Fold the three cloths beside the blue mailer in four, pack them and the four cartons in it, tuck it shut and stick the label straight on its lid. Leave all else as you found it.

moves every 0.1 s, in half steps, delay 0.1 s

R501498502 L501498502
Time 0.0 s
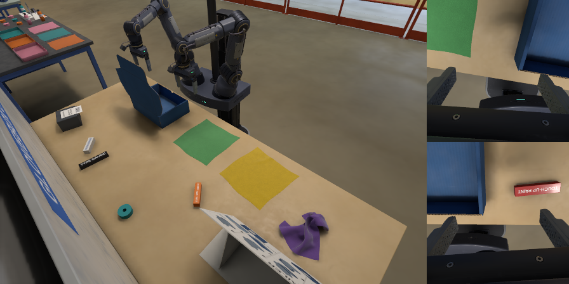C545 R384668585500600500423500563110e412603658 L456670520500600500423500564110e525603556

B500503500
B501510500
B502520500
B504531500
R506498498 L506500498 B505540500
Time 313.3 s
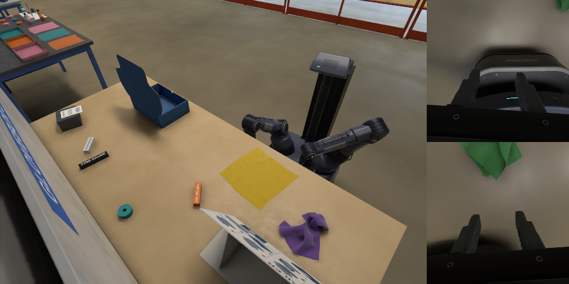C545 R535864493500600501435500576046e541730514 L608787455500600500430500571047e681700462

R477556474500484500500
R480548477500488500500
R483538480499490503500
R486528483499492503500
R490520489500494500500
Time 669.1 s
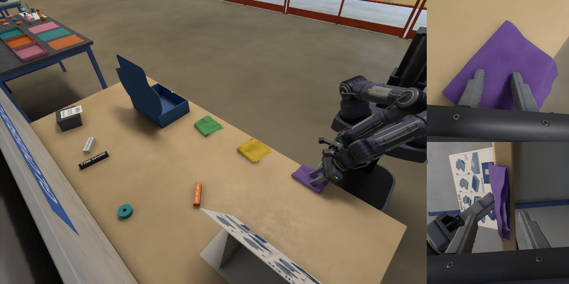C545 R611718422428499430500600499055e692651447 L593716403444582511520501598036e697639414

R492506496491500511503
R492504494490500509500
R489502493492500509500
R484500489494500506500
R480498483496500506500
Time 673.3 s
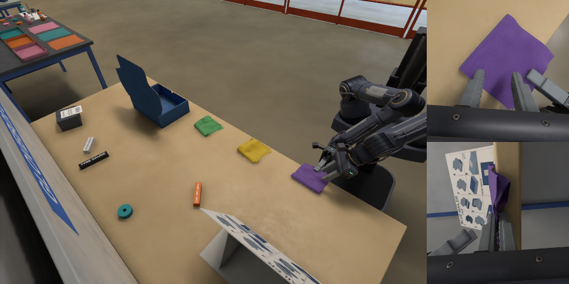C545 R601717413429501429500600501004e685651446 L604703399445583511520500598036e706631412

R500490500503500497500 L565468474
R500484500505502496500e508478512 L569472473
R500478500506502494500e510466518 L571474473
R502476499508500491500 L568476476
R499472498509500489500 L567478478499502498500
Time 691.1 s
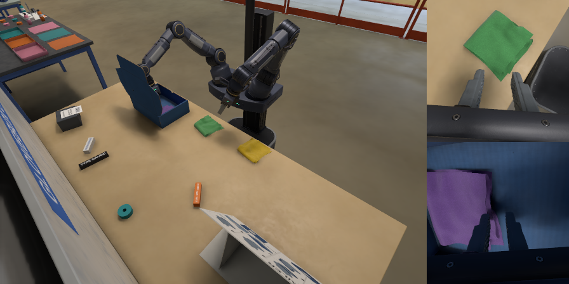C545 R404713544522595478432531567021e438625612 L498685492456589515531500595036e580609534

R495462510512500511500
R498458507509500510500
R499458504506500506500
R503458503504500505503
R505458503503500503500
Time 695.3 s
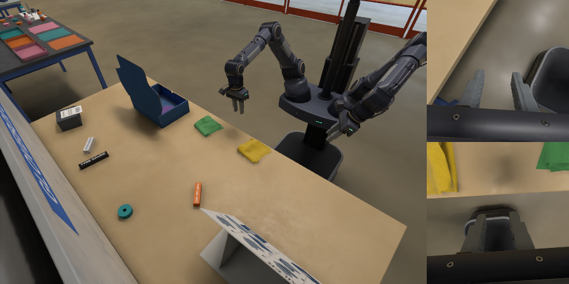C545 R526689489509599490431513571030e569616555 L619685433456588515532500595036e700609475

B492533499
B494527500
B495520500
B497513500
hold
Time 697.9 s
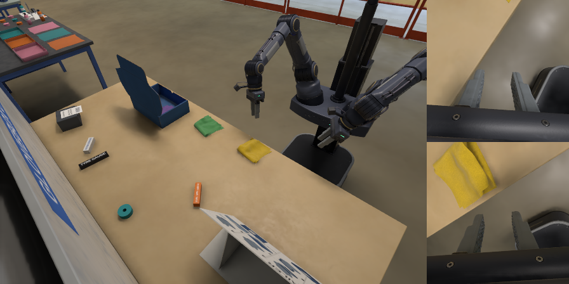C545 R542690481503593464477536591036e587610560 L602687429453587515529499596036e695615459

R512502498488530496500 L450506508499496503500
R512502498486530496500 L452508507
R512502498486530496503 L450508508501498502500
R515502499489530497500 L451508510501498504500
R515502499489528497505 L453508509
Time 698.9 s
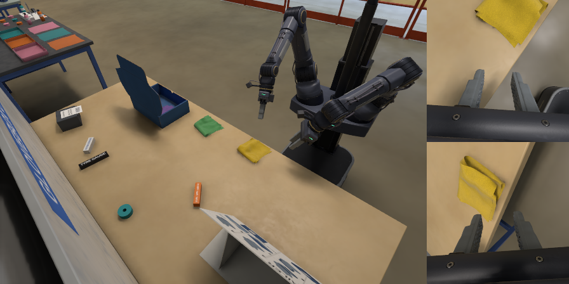C545 R549693480477580445529560575046e599603568 L572693434449585514525499597036e672625456

R526516496482526510500 L453512511499496503500
R528520495482526510500 L454512513
R528520495482526510503 L458512512501498502500
R526520496482526510500 L458512514501498504500
R522520497483526512500 L456514514
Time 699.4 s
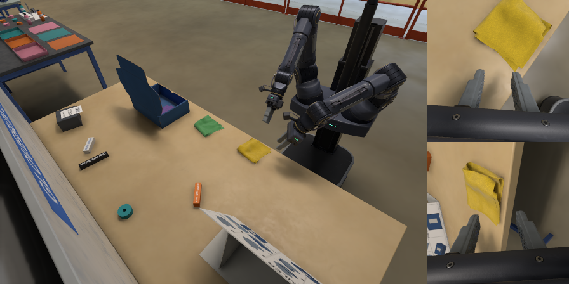C545 R556698478456568441538574556048e617602554 L559697437447584512523500597036e661631458

R516520499483524512500 L456512514499498503500
R513520500481520513503 L456512514499496503500
R512522498478512518500 L455514517
R511522496478504522500 L456516519501498502500
R510524497476500525500 L452518520
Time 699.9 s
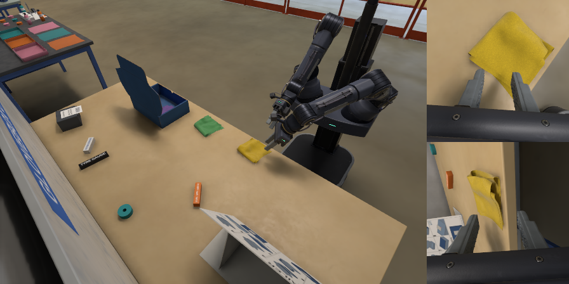C545 R559703477439552440537586536051e631607537 L548700441446583512521500598036e653637460

R510524497476500525503e523570404 L451520522
R510524497478500522500 L458522520
R508522498480500521500 L466522518
R506522498483500518500 L475522513
R506520498484500516500 L484522509
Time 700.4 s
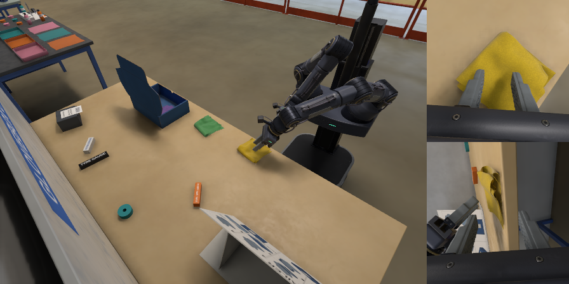C545 R561710476430524432518597517054e636625513 L536706446446583512520500598036e642647464

R504516501486500515500 L494518502
R503514501487500513500 L501520502
R502512499490500509500 L503518501
R502508499492500509500 L501514502
R503506501 L501510502
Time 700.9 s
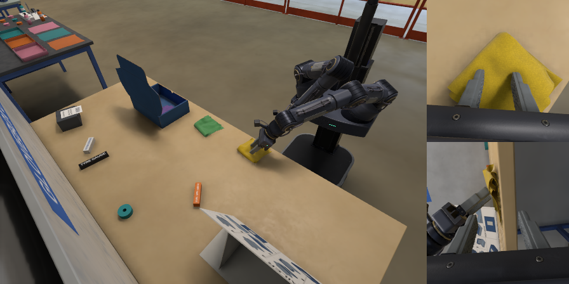C545 R562715476428507431505600505054e637641501 L534712447445583512520500598036e640651465

R501502502497500503500
R501500502 L503500501
hold
hold
hold
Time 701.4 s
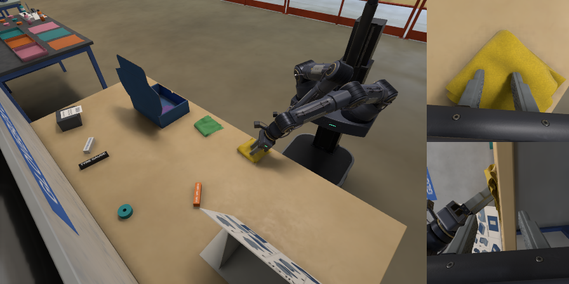C545 R562716476428503430502600502054e637645499 L534714447445583512520500598036e639651464

L501502502
L501506502
L503508501
L503506501498502501500
L501504502
L501504502500500500500
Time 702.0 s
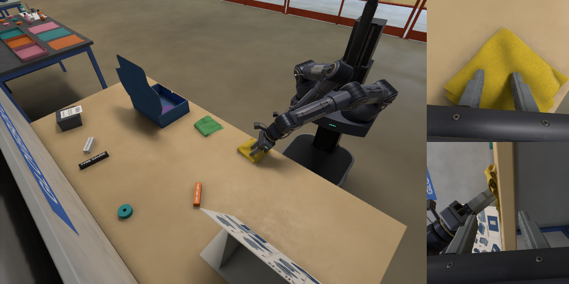C545 R562716476428503430502600502054e637645499 L534716447445583511521500598036e639652464

L503504501
L503506501
hold
hold
L503504501
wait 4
L503504503
L506504504
L509504508
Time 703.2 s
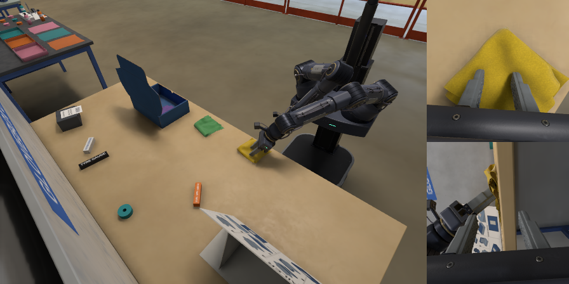C545 R562716476428503430502600502054e637645499 L534716447445583511521500598036e639652464

L509504510
L510504511
L513504513
L513504513
L513504513
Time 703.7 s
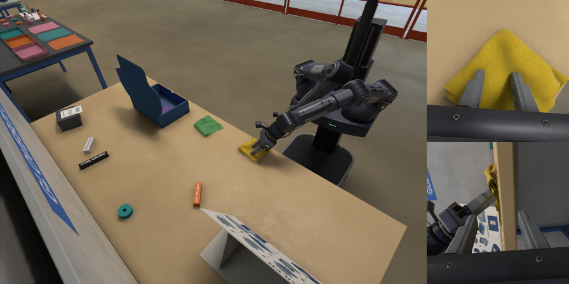C545 R562716476428503430502600502054e637645499 L536716449445582511521500598036e642648464

L513504513
L513504513
L513504513
L513504515
L513504513
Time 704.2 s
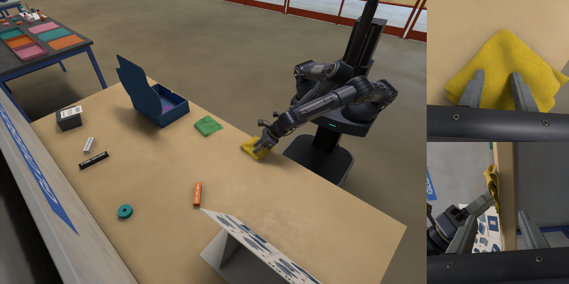C545 R562716476428503430502600502054e637645499 L538716451445582511521500598036e644645464

L513504513
L513504513
L513504513
L510504511
L508504510
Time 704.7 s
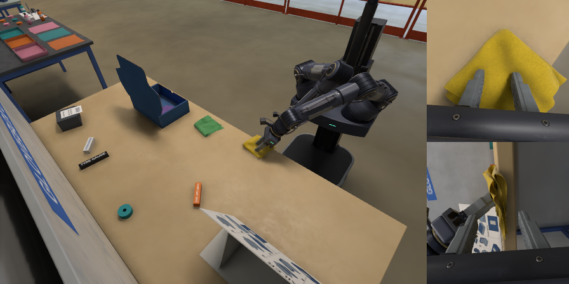C545 R562716476428503430502600502054e637645499 L541716454445583511521500598036e646641464

L507504508
hold
hold
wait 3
R500502500498500501503
R499504498497500503500
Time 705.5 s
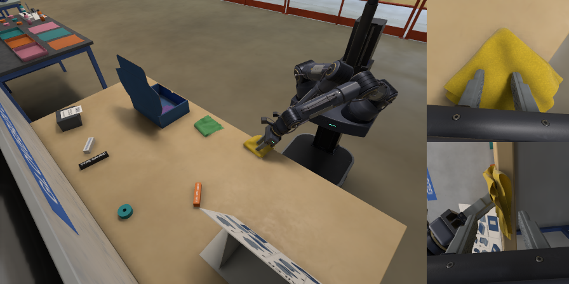C545 R562716476428503430502600502054e637646499 L542716455445583511521501598036e647640464

R497508497494500506500
R494510494492498509500
R491510490490498509500e496546480
R488508489490500509500
R487506487490500509500
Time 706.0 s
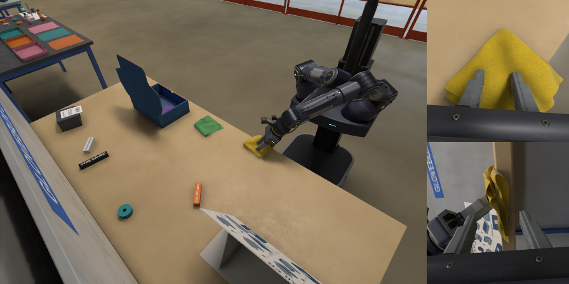C545 R560719474429494430495600496057e636656495 L542716455445583511521501598036e647640464

R486504488492500507500
R482500485494500506500
R481498479496500506500
R477498476497500503500
R478498478497500503500
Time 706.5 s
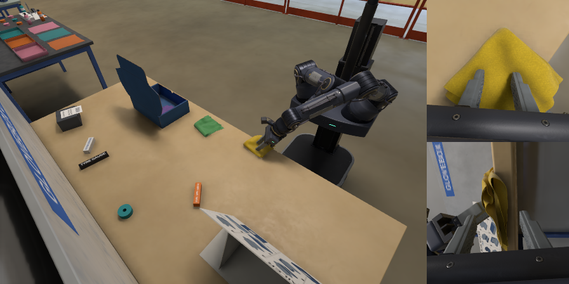C545 R555720469429485431489599489057e632661493 L542716455445583511521501598036e647640464

R484498484
R490500489e499510498
R496498495498500501500e504506499
hold
hold
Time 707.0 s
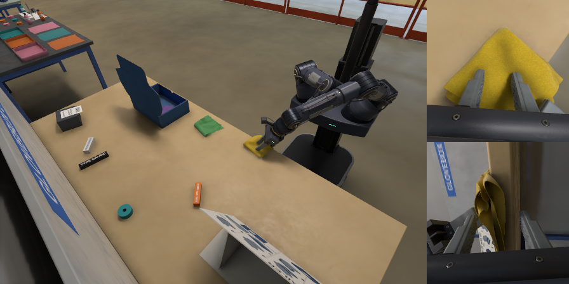C545 R552720465430483431488598488057e631662493 L542716455445583511521501598036e647640464

hold
R501494502500500500487 L503502503
R499492503502500499477
R501492502 L503504501
R503492503500500500470
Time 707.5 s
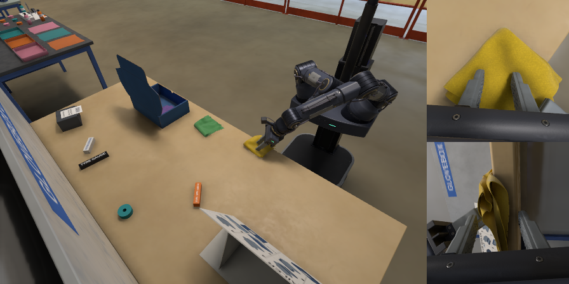C545 R552718466429483431488599488047e631661493 L542716455445583511521500598036e647640464

R506494504502500499500
R504494505505500496490
R501494502508500491500
R500496500510500491495
R499498496510500491500
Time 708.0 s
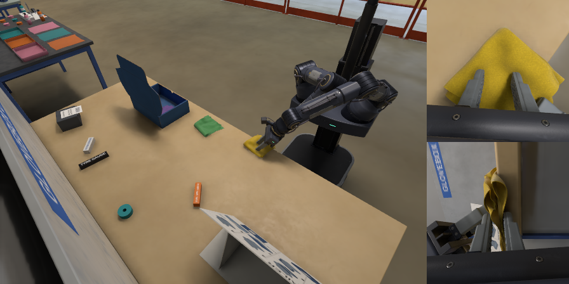C545 R552717466429489430492599493010e632657494 L542716455445583511521500598036e647640464

R494500496510500491495
R494498496508500491495
R494498496506500494500
R497498497505500496500
R497498499
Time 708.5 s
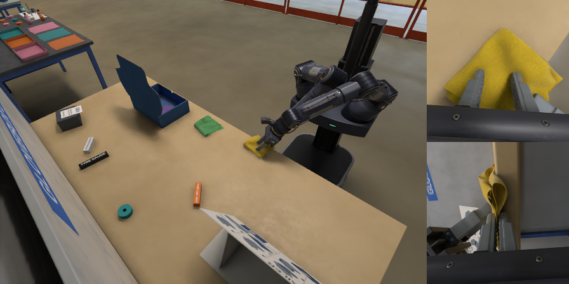C545 R551717464429500430500600501004e631649497 L542716455445583511521500598036e647640464

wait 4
R500498500
hold
hold
hold
L503498503
L505492503
L508482499
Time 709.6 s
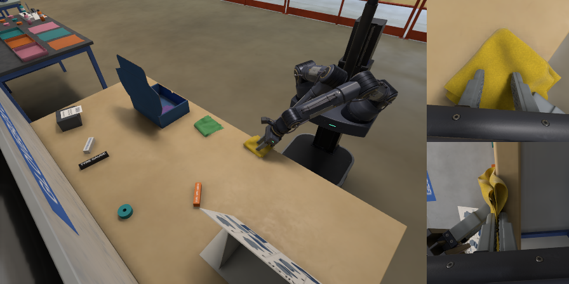C545 R551717464429501430500600501004e631649497 L543715455445583511521500598036e647640464

L512470498
L518466496
L525464492501500497500
L537462486
L548458480500500500500
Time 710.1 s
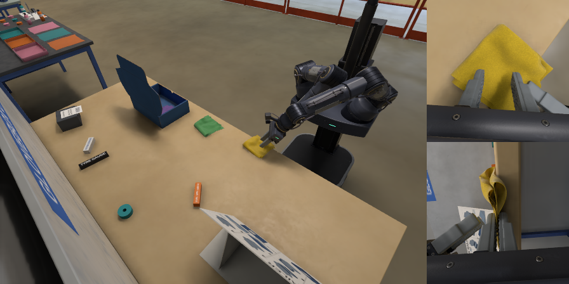C545 R550717464429501430500600501004e631649497 L549706453446583512521500598036e653633463

R503496501 L560462476
R503494501501500497500 L565466474
R501490502503500495500 L569468473
R501484502504500494500e506478511 L569470473
R501480502506500494500 L569474473
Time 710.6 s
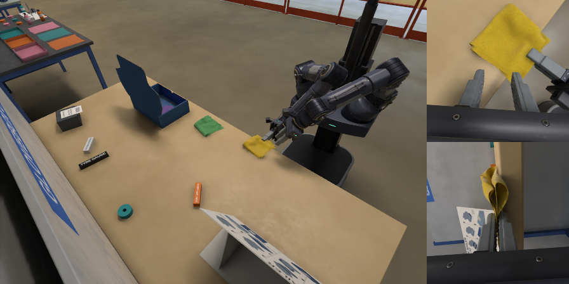C545 R551716464429503430502600502004e631646498 L564698446446583511521500598036e666625460

R501476502508500493500 L568478476
R499472503510500491500 L568480478499502498500
R501470502510500486500 L567480478499504496500
R501468502512500486500 L567482478499504496500
R499470503514500485500 L565482481499504496500
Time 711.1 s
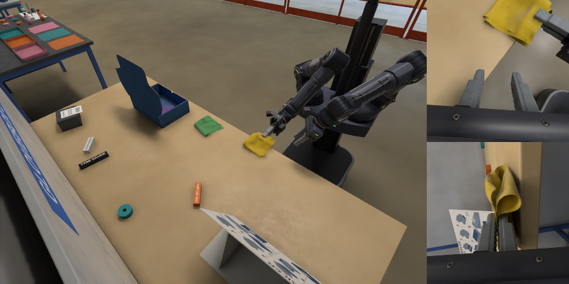C545 R551709464429516431512599511004e632633506 L583692439447584512522500597036e682619459

R498470501515500482500 L568482482499504496500
R497468499519500481500e495440563 L570484483501504496500
R496468495519500481500e495446563 L572484483501504496500
R494470496520500479500e486452561 L572484483498504494500
R492472496520500479500e481458557 L572486483498504494500
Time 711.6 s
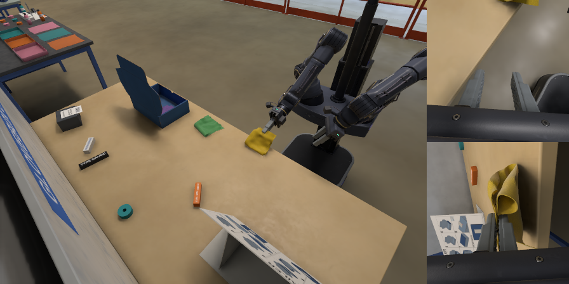C545 R549700463435541436530591528004e630614525 L604688433451586513526500596036e698614461

R494474496520500479500 L571490485499504496500
R495474497521500481500 L573492485499504496500
R497472499519498481500 L572492487
R499470498516488484500 L564492490501502496500
R497470499515480489500 L556494490501504496500
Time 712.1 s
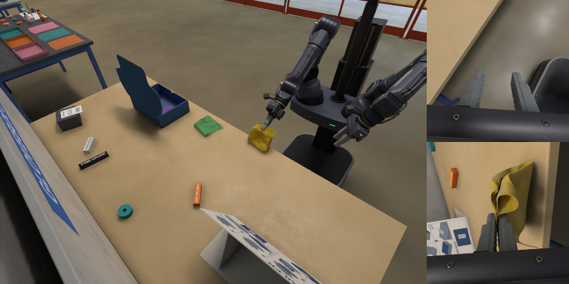C545 R548693462446563443543578545004e621606539 L623685428454588514529500596036e709610466

R496470501512476492500 L544498492
R498468501512474492500 L536498495499502498500
R498466501512474492500 L525498498
R498468501513474494500 L515498499
R499472503512474492500
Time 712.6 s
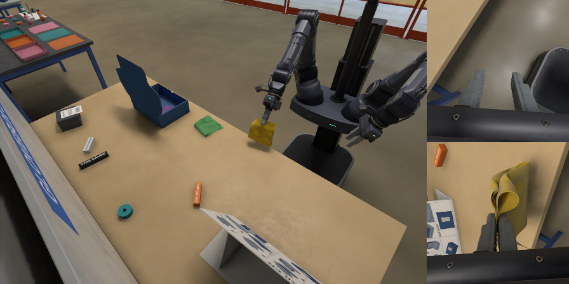C545 R547685461463572442537569562004e607604552 L631685427456588515531500595036e713610468

R501474502510476492500
R501474502510476492500
R505476503510474492500
R505480503507472496500
R504480501501472497500
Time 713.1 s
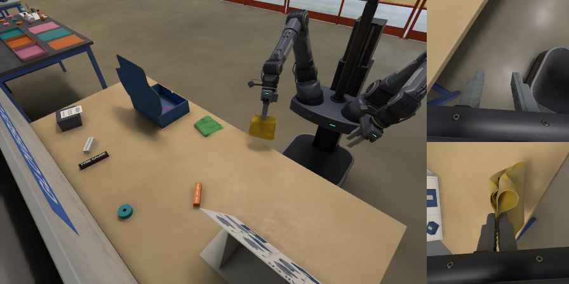C545 R548679462482580443524560576004e597605559 L631685426456588515531500595036e713610468

R506480500497472499500
R506480500497470499500
R506480500498472501500
R507482502498472501500
R507482502497472499500
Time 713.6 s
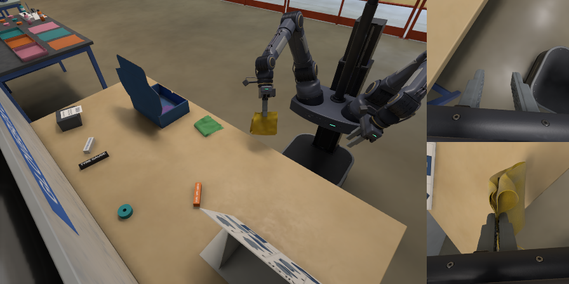C545 R549674461498580439503561580004e591607561 L631685426456588515531500595036e713610468

R505482503497470499500
R507484502497470499500
R509484503497472499500
R508484504498472501500
R509486503498472501500
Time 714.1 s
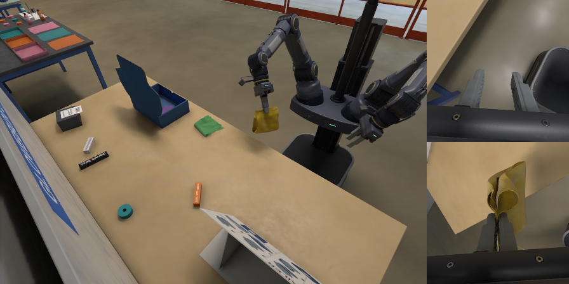C545 R551669462517578440480562576004e585611561 L631685426456588515531500595036e713610468

R509488503497470499500
R510486505497470499500
R510488505498472501500
R510490505498474501500
R512492504497476499500
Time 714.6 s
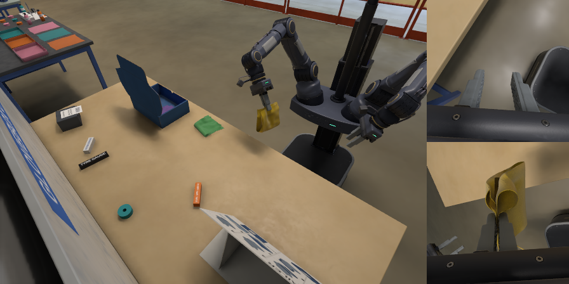C545 R553666463533577445461564566004e581614557 L631685426456588515531500595036e713610468

R509492503497478499500
R508494504500480500500
R509496503500482500500
R508496504498486501500 L503500501
R506496504498488501500
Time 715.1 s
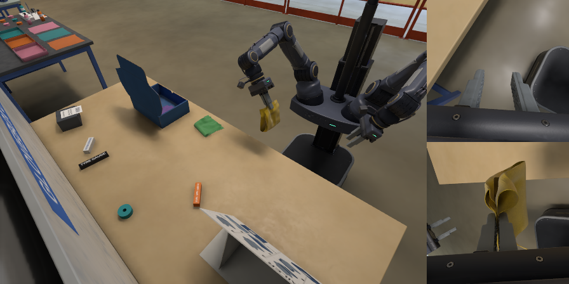C545 R555665463542576451450564558004e578617554 L631685426456588515531500595036e713610468

R506498504500490500500
R505498503500492500500 L501498502
hold
R503498501500496500500
hold
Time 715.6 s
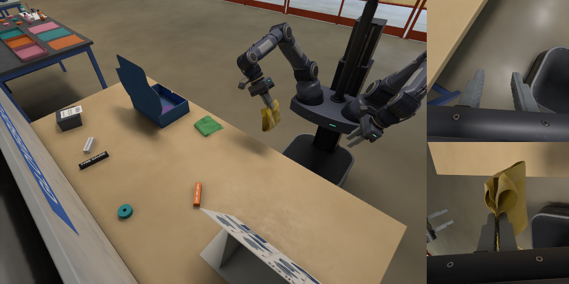C545 R556665463545576454446564554004e577618553 L631685426456588515531500595036e713610468

hold
hold
hold
hold
R503498503
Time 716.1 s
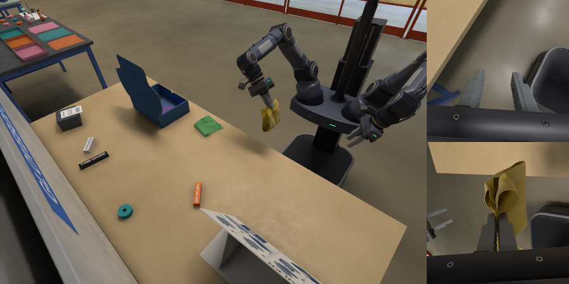C545 R556665463546576454446564554004e577618553 L631685426456588515531500595036e713610468

hold
hold
hold
hold
hold
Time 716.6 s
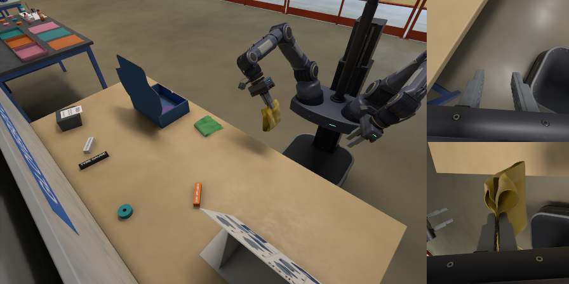C545 R556664463546576454446564554004e577618553 L631685426456588515531500595036e713610468

hold
hold
B501496500
B502489500
B504482500
R497500505 B506475500
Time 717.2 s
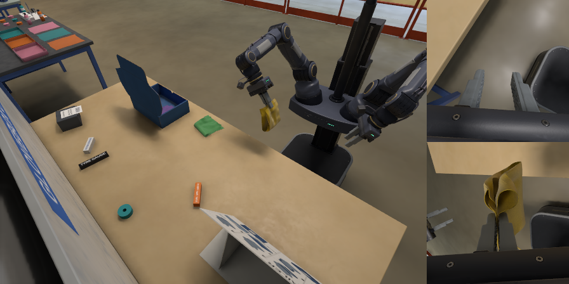C545 R553664466545577455446564554004e573618555 L628685428455588515531500595036e709610470

B508468500
B509462501
B511456501
B512450500
B513445500
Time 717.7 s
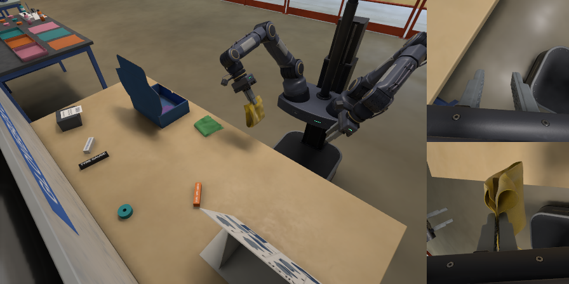C545 R533664475546577455446564554004e553618565 L608685438455588515531500595036e689610480

B513443500
B515438500
B516435501
B516431501
B516431500
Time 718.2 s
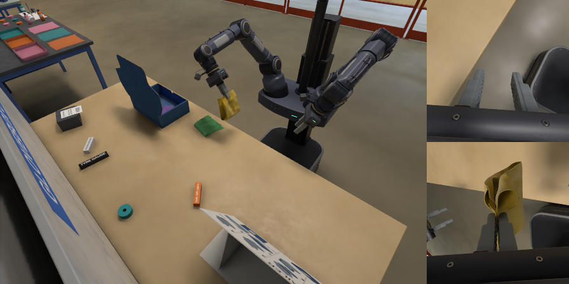C545 R501665491546577455446564554004e522618581 L576685454456588515530500595036e658610496

B517430500
B516431500
B516431501
B516433501
B516435500
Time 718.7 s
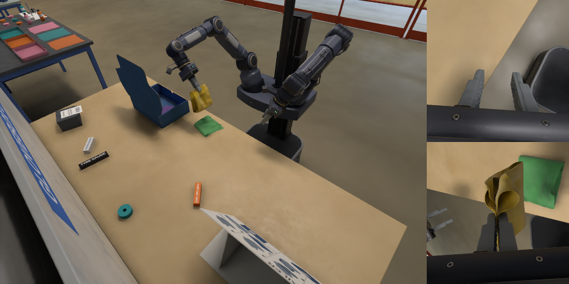C545 R470665507546576455445564554004e494618595 L545685470456588514530500595036e630610511

B515439500
B514442501
B513446501
B511451500
B510456500
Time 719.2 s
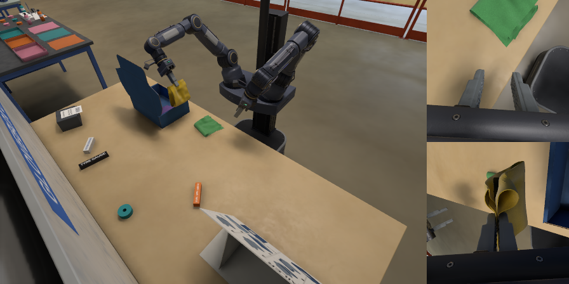C545 R438665523546576455445565553004e458618612 L513685486456588514530500595036e595609528

B509463500
B508469500
B505476500
B504483500
B502490500
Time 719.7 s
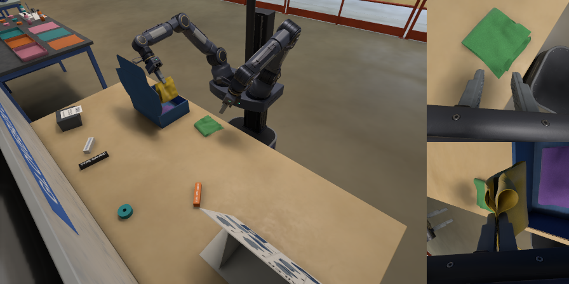C545 R424665530546576455445565553004e445618619 L499685493456588514530500595036e582610535

hold
hold
hold
hold
hold
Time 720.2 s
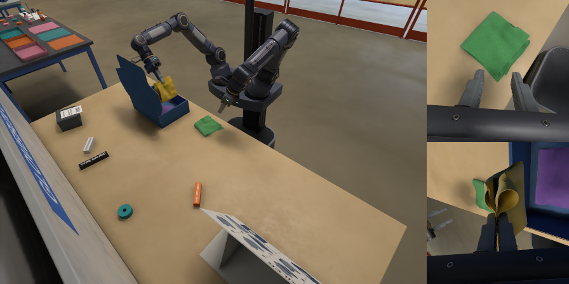C545 R423665530546576455445564554004e443618620 L498685494456588514530500595036e580610536

hold
hold
hold
hold
hold
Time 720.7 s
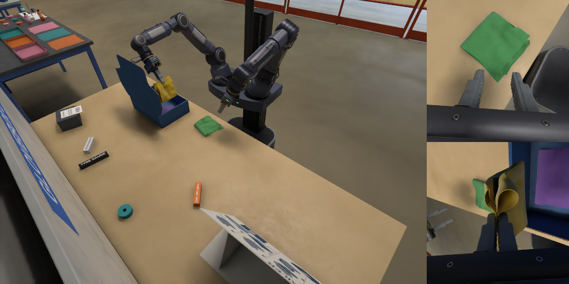C545 R423665530546576455445564554004e443618620 L498685494456588514530500595036e580610536

hold
hold
hold
hold
hold
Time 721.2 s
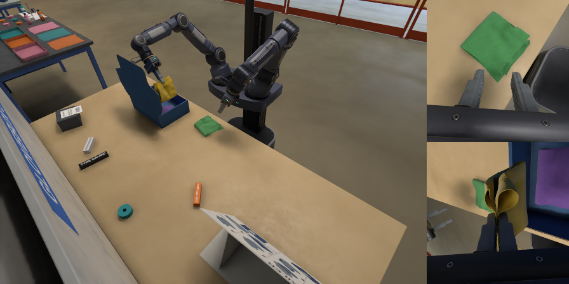C545 R423665530546576455445564554004e443618620 L498685494456588514530500595036e580610536

hold
hold
R503500501
R502502499
R503506497
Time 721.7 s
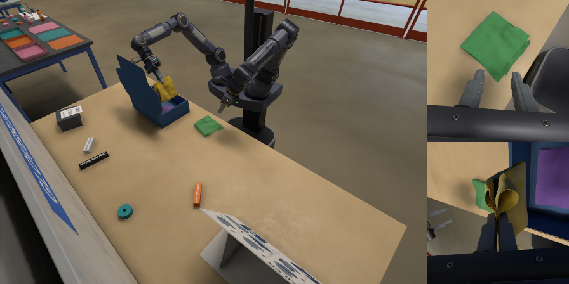C545 R423665530546576455445564554004e443618620 L498685494456588514530500595036e580610536

R504508492
R505512490
R505516490
R505520490
R504522488
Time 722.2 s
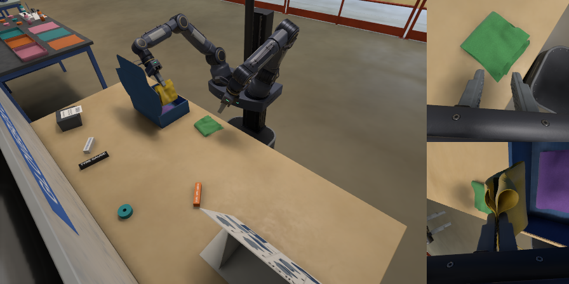C545 R424669527546576455445564553004e442619618 L498685494456588514530500595036e580610536

R504528488500502500500
R504530488
R503530491
R502530493
R501530497
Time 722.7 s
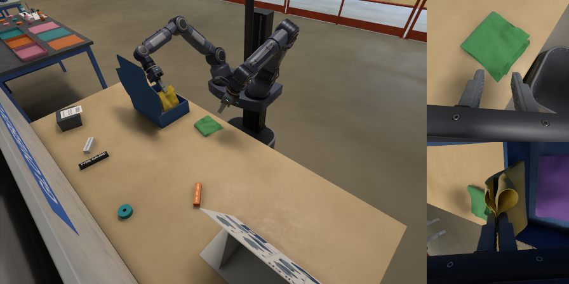C545 R425677524546577455446564554004e441621616 L498685494456588514530500595036e580610536

R502530499
R500532500500502500500
R499532503
R496532506
R494532508
